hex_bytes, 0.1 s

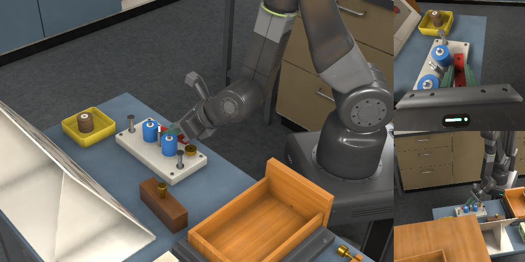R -50 751 954, -64 66 39, 52 0 85, 23. Camera 1641, 1 62 78, 100 -1 0

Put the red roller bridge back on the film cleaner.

8907FD781800800800E22
